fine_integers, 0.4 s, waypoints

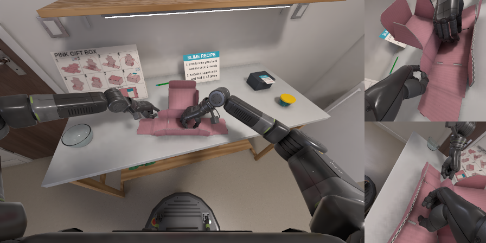R 479 -42 817, 1 0 -100, 9 100 0, 27, tips 16 26 123, 21 67 124, 4 69 125, -13 73 122, -27 74 110. L 521 175 822, 0 0 -100, -74 67 0, 0, tips 33 -78 95, 29 -109 122, 5 -40 64, -10 -37 59, -22 -37 55. Base. Head 0 48. Camera 107 1 1332, 62 0 -79, 0 -100 0
47872,-4159,81657,1482,31306,-39,2672,1582,2605,12332,2093,6654,12420,384,6902,12452,-1252,7266,12151,-2713,7403,10961,52133,17514,82159,-12772,28690,42,0,3305,-7810,9482,2889,-10947,12158,533,-4048,6435,-970,-3734,5864,-2158,-3725,5459,0,0,0,16,8303

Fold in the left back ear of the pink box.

47688,-4363,80113,1479,31362,-108,3316,1486,2343,12428,2092,7107,12535,377,7113,12547,-1254,7256,12151,-2721,7396,10964,48613,16858,82533,-12772,28696,46,0,3306,-7818,9413,2904,-10882,12190,530,-4014,6443,-973,-3721,5916,-2133,-3729,5462,-1,1,2,41,8324
